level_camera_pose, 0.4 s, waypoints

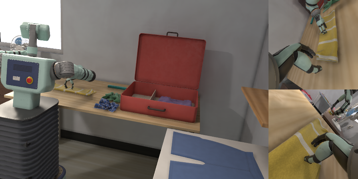R -535 727 2141, 0 100 0, -96 0 26, 45, tips 12 11 104, 18 68 105, 3 69 105. L -791 626 2181, 1 100 0, -90 1 -43, 40, tips 12 -13 104, 18 -65 105, 3 -66 105. Base. Camera 748, 2 31 95, 100 -8 0
R366682785500600500404500526045t500500500i500500500m500500500 L302656795501600500410501457040t500500500i500500500m500500500 B500500500

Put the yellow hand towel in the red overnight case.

R366682785500600500404500526046i500499500
